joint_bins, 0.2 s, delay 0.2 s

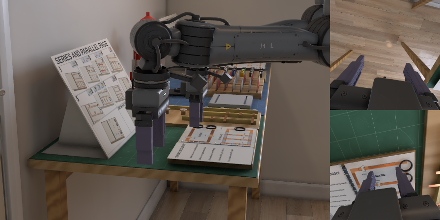R joints 2 -2 -16 81 2 -82 15, 421 -118 55, 0 3 -100, -1 -100 -3, 50. L joints 5 2 24 91 0 -97 -24, 429 419 146, 0 0 -100, 0 -100 0, 94. Torso joints 716. Base. Camera 214 1330 466, 20 -95 -25, -98 -20 0

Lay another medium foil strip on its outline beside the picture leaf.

119 130 150 138 118 128 115 134 128 128 128 128 128 128 128 255 128 128 128 128
